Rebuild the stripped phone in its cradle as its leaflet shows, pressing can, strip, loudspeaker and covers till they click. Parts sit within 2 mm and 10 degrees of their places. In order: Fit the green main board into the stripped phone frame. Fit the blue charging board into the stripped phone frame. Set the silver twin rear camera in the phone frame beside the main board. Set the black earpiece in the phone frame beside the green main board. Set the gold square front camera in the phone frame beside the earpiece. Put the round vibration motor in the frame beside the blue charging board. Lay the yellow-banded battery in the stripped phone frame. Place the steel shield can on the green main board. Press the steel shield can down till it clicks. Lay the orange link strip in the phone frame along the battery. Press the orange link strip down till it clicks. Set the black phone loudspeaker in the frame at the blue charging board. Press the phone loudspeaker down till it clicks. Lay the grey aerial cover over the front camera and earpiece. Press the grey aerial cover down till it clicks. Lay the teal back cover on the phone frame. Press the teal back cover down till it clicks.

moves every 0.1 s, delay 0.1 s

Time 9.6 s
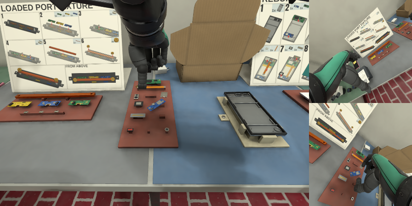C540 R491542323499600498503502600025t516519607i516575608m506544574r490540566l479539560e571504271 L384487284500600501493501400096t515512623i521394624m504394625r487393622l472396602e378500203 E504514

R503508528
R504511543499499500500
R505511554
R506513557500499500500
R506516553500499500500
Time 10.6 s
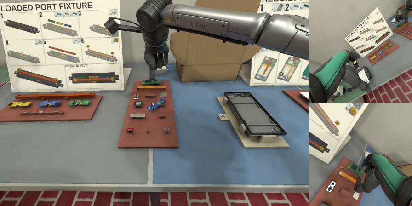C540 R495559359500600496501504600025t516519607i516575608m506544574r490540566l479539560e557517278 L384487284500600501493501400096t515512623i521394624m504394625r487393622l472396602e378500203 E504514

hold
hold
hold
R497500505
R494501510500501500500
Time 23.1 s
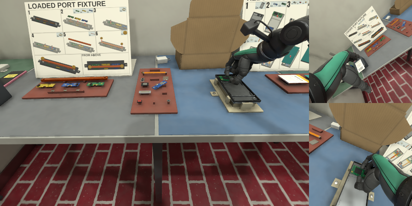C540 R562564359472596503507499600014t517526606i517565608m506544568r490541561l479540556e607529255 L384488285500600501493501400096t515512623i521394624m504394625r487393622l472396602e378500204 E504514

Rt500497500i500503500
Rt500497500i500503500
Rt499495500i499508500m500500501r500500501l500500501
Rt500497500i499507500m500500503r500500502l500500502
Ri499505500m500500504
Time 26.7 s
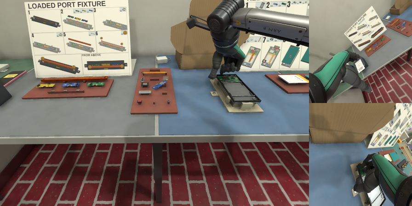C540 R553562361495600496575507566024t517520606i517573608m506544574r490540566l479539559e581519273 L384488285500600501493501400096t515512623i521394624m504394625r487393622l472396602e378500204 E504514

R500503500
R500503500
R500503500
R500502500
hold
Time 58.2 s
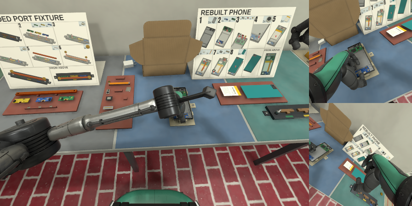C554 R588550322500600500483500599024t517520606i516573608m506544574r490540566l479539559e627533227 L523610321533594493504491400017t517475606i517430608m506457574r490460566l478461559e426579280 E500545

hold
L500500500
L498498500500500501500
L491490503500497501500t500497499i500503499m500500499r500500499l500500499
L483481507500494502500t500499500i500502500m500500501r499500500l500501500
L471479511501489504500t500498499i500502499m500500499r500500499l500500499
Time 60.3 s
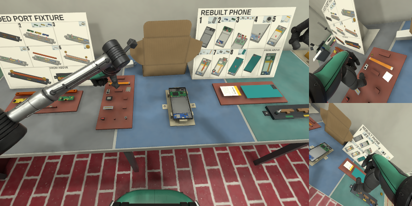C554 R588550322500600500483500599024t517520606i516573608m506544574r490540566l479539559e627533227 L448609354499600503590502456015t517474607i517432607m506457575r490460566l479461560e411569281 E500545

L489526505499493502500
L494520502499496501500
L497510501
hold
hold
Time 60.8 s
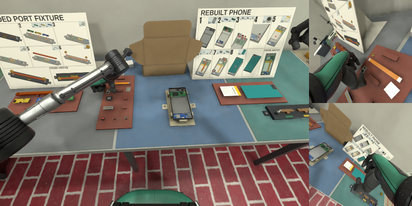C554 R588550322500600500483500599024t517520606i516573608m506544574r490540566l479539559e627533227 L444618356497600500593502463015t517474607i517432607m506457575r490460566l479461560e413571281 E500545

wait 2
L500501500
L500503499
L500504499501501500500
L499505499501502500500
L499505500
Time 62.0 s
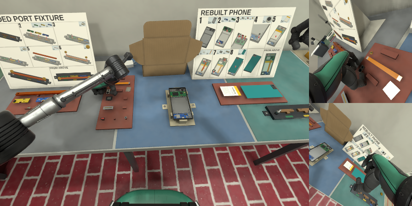C554 R588550322500600500483500599024t517520606i516573608m506544574r490540566l479539559e627533227 L444622356497600501592503461015t517474607i517432607m506457575r490460566l479461560e413573280 E500545

L500504499
L500499500
hold
hold
hold
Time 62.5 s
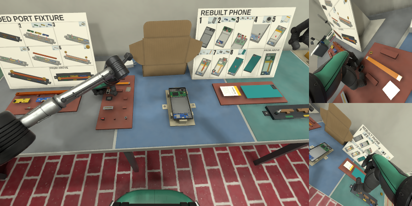C554 R588550322500600500483500599024t517520606i516573608m506544574r490540566l479539559e627533227 L444622356497600501592503461016t517474606i517432607m506457575r490460566l479461560e413573280 E500545

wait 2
Lt500495500i500504501
hold
Li500505500
Li501506500
hold
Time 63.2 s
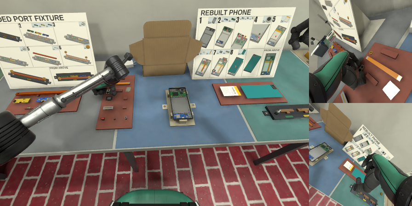C554 R588550322500600500483500599024t517520606i516573608m506544574r490540566l479539559e627533227 L444622356497600501592503461008t517470607i518437608m506457575r490460566l479461560e413573280 E500545

Lt501498500i501505500
Lt500497500i500505500
Li500505500
Lt500500499i500502499m500500499r500500499l500500499
Lt500499498m500500497r500500497l500500497
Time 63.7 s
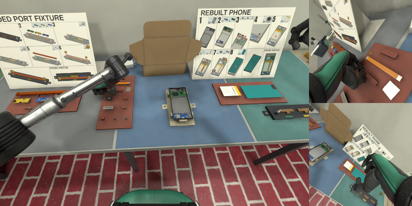C554 R588550322500600500483500599024t517520606i516573608m506544574r490540566l479539559e627533227 L444622356497600502592503461004t517468607i518442609m507457575r490460566l479461560e413573280 E500545

Lt501496498i501504498
Lm500500497r500500497
Lt500497499m500500497r500499498l500499498
L500498500m500500497r500499498
L500495500l500499498
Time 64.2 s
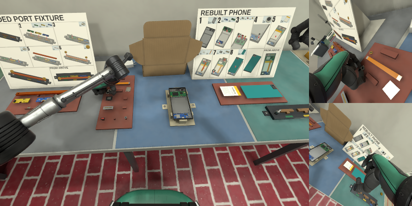C554 R588550322500600500483500599024t517520606i516573608m506544574r490540566l479539559e627533227 L444622356497600501592503461003t518467607i519442609m507456570r490460562l478460556e413573280 E500545

L500492500
L500490500
L500488500
L499489500
hold
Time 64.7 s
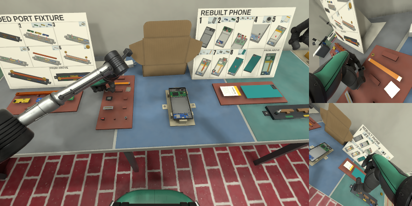C554 R588550322500600500483500599024t517520606i516573608m506544574r490540566l479539559e627533227 L444617356497600502592503461003t518467607i519442609m507456569r490459561l478459555e413572280 E500545

L500498499
hold
L500500500
L501496500500501500500
L506483500500504500500
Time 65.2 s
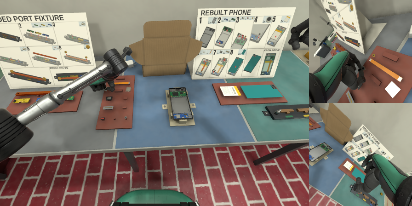C554 R588550322500600500483500599024t517520606i516573608m506544574r490540566l479539559e627533227 L444616356497600501592503461003t518467607i519442609m507456569r490459561l478459555e413571280 E500545

L514472500500508501500
L526468499501514502500
L538473499501519502500e507490510
L546483499501521501500e512493511
L550493499501521501500e517497510
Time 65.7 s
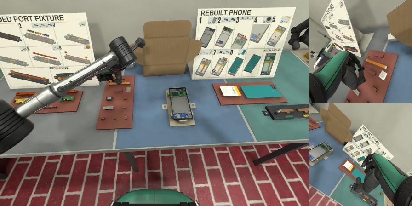C554 R588550322500600500483500599024t517520606i516573608m506544574r490540566l479539559e627533227 L458603356496600504580506440003t518467607i519442609m507456569r490459561l478459555e414568284 E500545

L551498499501521501500e520499509
L551498499501520501500e521499508
L551500499502520501500e521499508
L551500499502521501500
L551500499502521501500
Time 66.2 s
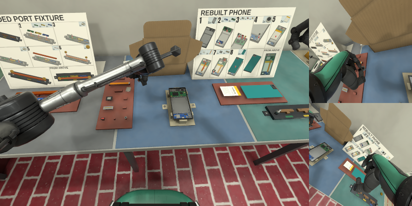C554 R588550322500600500483500599024t517520606i516573608m506544574r490540566l479539559e627533227 L486602355495600508551509414003t518467607i519442609m507456569r490459561l478459555e425566289 E500545

L550502499502521500500
L549504499502521500500
L544509499502519500500e518498503
L534517500502516499500
L523523501501512499500
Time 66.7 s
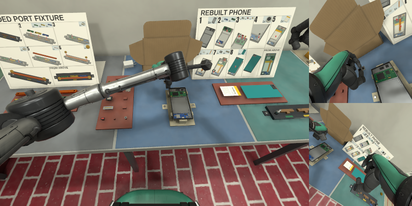C554 R588550322500600500483500599024t517520606i516573608m506544574r490540566l479539559e627533227 L512605355497599512515513402003t518467607i519442609m507456569r490459561l478459555e437566291 E500545

L513523502501508499500
L506517502501504499500
L502509500
hold
hold
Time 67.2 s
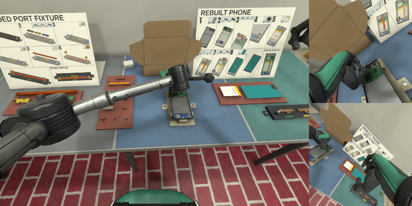C554 R588550322500600500483500599024t517520606i516573608m506544574r490540566l479539559e627533227 L517613355499599513505514401003t518467607i519442609m507456569r490459561l478459555e440569290 E500545

hold
L499500500500501498500
L498501500501503493500
L498503500501504492500
L499503500501503495500
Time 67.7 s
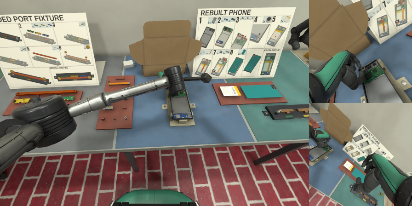C554 R588550322500600500483500599024t517520606i516573608m506544574r490540566l479539559e627533227 L517614356505599514503514401003t518467607i519442609m507456569r490459561l478459555e437570289 E500545

L500503500
L500503500
L500504500
L500503500
L499503500
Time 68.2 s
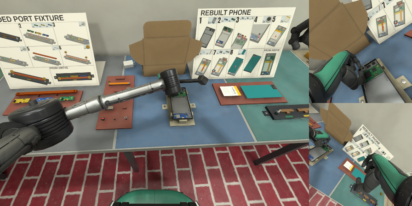C554 R588550322500600500483500599024t517520606i516573608m506544574r490540566l479539559e627533227 L517616356508599515502515401003t517467607i519442609m507456569r490459561l478459555e435571288 E500545

L499504500
L500500500
hold
hold
hold
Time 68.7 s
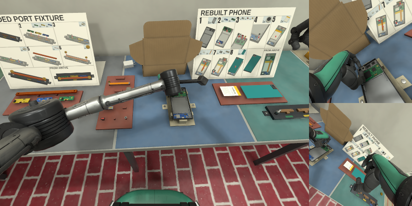C554 R588550322500600500483500599024t517520606i516573608m506544574r490540566l479539559e627533227 L517616356508599515502515401003t518467607i519442608m507456569r490459561l478459555e435571288 E500545

hold
hold
L500499500
hold
hold
Lt500499499i500503498r500500499
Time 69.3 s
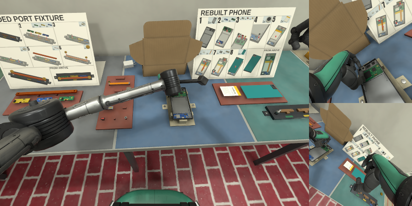C554 R588550322500600500483500599024t517520606i516573608m506544574r490540566l479539559e627533227 L517616356508599515502515401003t518467607i519442609m507456569r490459561l478459555e435571288 E500545

Li500501500
Lt500501500i500499500r500500501
Lt500502500i500498500r500500501
Lt500503501i500497500
Lt500505500i499493500m500500501r500500501l500500501
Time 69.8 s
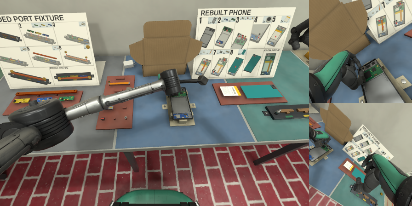C554 R588550322500600500483500599024t517520606i516573608m506544574r490540566l479539559e627533227 L517616356508599515502515401004t518468607i518442609m507456569r490459562l478459555e435571288 E500545

Li499493499m500500503r500500502l500500502
Lt500501499i499495499m500500504
Lm500500504r500500502l500500502
Lr500500502
L500499500
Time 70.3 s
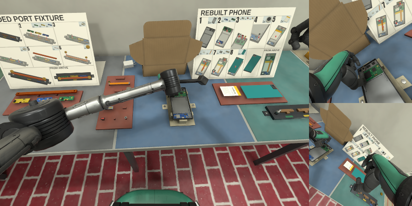C554 R588550322500600500483500599024t517520606i516573608m506544574r490540566l479539559e627533227 L517616356508599515502515401012t518472606i517434608m507457573r490459564l478460558e435571288 E500545

L500495500i500501500r500500502l501501502
L499491500m500500501
L495488500
L491487499
L493492499
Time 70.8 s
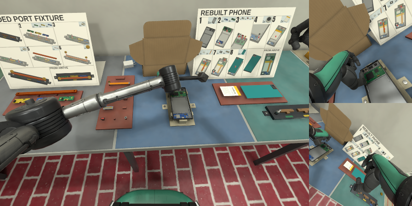C554 R588550322500600500483500599024t517520606i516573608m506544574r490540566l479539559e627533227 L516612356508599515502515401011t518472606i517435608m507457574r490460566l479461559e434570289 E500545

hold
hold
hold
L494488497500504500500t500502500i500498500
L487478492499509500500
L476477486498516501500
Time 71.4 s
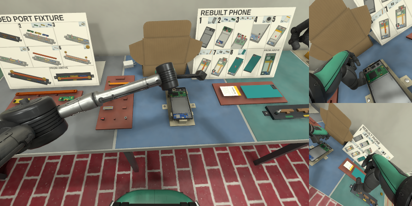C554 R588550322500600500483500599024t517520606i516573608m506544574r490540566l479539559e627533227 L514609355508599515499515401012t518472606i517434608m507457574r490460566l479461559e431569288 E500545

L466483482498522502500e448486490
L460490481498524501500e443484483
L459496480498525501500e446484477
L459499479498526502500e450483474
L459500479498526502500e455481472
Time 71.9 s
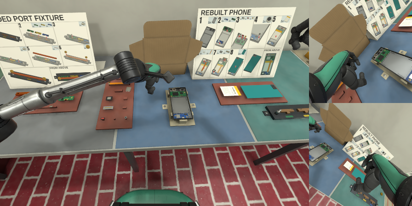C554 R588550322500600500483500599024t517520606i516573608m506544574r490540566l479539559e627533227 L496601346510599509462512408014t518473606i517433608m507457574r490460566l479461559e405562282 E500545

L458500479498525502500e460479471
L458499480499525502500
L458500480499525502500
L459500480499525502500
L459500480499525502500
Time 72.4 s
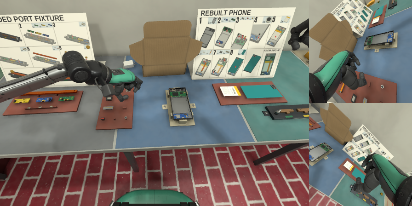C554 R588550322500600500483500599024t517520606i516573608m506544574r490540566l479539559e627533227 L474601334508600503424508436014t518473606i517433608m507457574r490460566l479461559e385552266 E500545

L459502480499526502500
L461508481499526502500
L465515482499525502500
L473522486500521502500
L482527491500516501500
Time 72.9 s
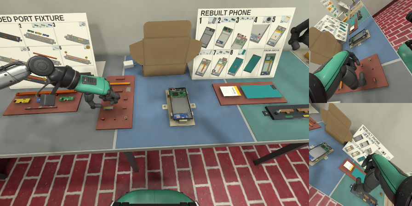C554 R588550322500600500483500599024t517520606i516573608m506544574r490540566l479539559e627533227 L453605324504600500403504478014t518473606i517433608m507457574r490460566l479461559e377547255 E500545

L489525495500511501500
L494520497500506501500
L497511498
hold
hold
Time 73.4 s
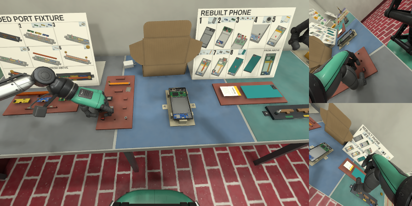C554 R588550322500600500483500599024t517520606i516573608m506544574r490540566l479539559e627533227 L447616321502600500400502496014t518473606i517433608m507457574r490460566l479461559e377550254 E500545

hold
L501501500500501500500
L502503500
L502504499
L501505499
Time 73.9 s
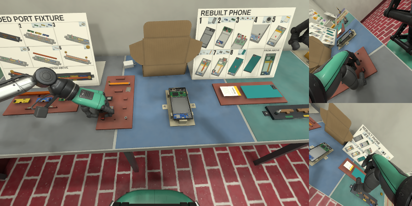C554 R588550322500600500483500599024t517520606i516573608m506544574r490540566l479539559e627533227 L447617321502600500400502497014t518473606i517433608m507457574r490460566l479461559e378551255 E500545

L501505500
L500505500
L500504500
L500504500
L500503499
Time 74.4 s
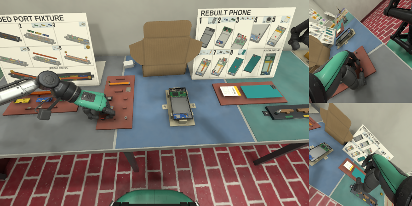C554 R588550322500600500483500599024t517520606i516573608m506544574r490540566l479539559e627533227 L447619321502600500400502497014t518473606i517433608m507457574r490460566l479461559e378552255 E500545

hold
hold
L500500500t500497500i500504500
Lt500495500i500505500
Li501505500
Li501505500
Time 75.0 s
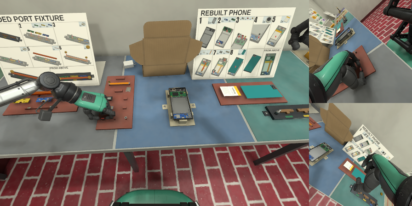C554 R588550322500600500483500599024t517520606i516573608m506544574r490540566l479539559e627533227 L447620321502600500400502497010t518471606i517435608m507457574r490460566l479461559e378552255 E500545

Li501505500
Lt500499500i500505500
Lt500498500i500505500
Lt500496500i500503500
Lt500499499i500502498m500500499r500500499
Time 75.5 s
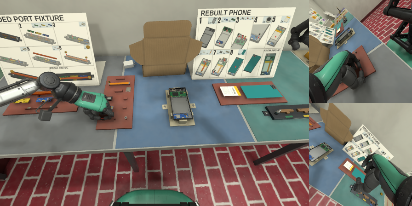C554 R588550322500600500483500599024t517520606i516573608m506544574r490540566l479539559e627533227 L447620321502600500400502497004t517468607i518442609m507457574r490460566l479461559e378552255 E500545

Lm500500497r500500497l500500498
Lt500499498
Lm500500497r500500497l500500497
L500499500m500500497r499500497
L500497500
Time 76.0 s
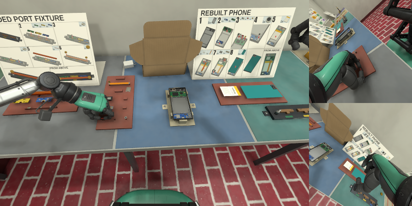C554 R588550322500600500483500599024t517520606i516573608m506544574r490540566l479539559e627533227 L447620321502600500400502497004t518468606i518442608m507457571r491460563l479460557e378552255 E500545

L500495500
L500494500m500500499r500499499l500499499
L500494500
L500494500
L500496500
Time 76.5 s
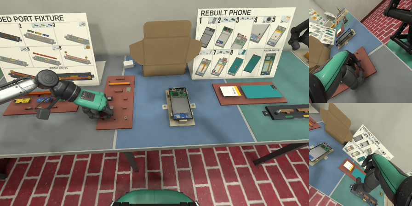C554 R588550322500600500483500599024t517520606i516573608m506544574r490540566l479539559e627533227 L447618321502600500400502497004t518468606i518442608m507456569r490459561l478460555e378551255 E500545

hold
hold
L505487503
L512474506499500501500e502493509
L524467511
